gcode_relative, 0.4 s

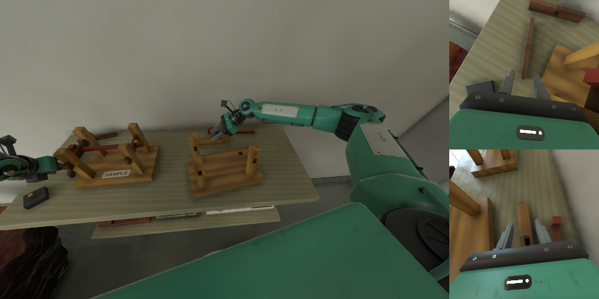R 663 -132 50, 11 76 -64, 99 -15 0, 47. L 634 488 63, 54 5 -84, 9 -100 0, 40. Base. Camera 130 -22 547, 64 -20 -74, -30 -96 0

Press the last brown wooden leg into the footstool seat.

T1 G91 G1 X0.3 Y0.7 Z-26.1 A-0.5 B0.2 C0.0 S46.8
